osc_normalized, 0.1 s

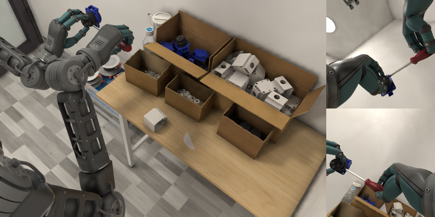R 504 -64 1030, 69 14 -71, 71 4 70, 18, tips 15 30 124, 22 63 125, 4 64 124, -12 62 121. L 503 93 1026, 100 -1 -2, -2 0 -100, 27, tips 15 -25 124, 23 -67 125, 6 -67 125, -11 -44 56. Base. Camera 91 -573 1579, 46 39 -80, 65 -76 0

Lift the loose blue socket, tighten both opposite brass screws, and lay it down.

[0.000, 0.000, 0.000, 0.000, 0.000, 0.000, 0.93, 0.000, 0.000, 0.000, 0.000, 0.000, 0.000, 0.000, 0.000, 0.000, 0.000, 0.000, 0.000, 0.000, 0.000, 0.000, 0.000, 0.000, 0.000, 0.75, 0.000, 0.000, 0.000, 0.000, 0.000, 0.000, 0.000, 0.000, 0.000, 0.000, 0.000, 0.000, 0.000, 0.000, 0.000]
